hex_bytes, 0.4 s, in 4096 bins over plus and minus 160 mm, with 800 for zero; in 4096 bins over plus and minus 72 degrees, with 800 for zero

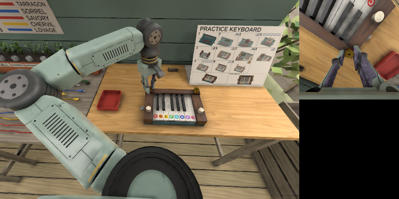R -1 412 405, 0 100 0, -83 0 -56, 25. Base. Camera 494, 0 78 62, 100 0 0

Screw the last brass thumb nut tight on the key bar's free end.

800800800800800800B54800800800
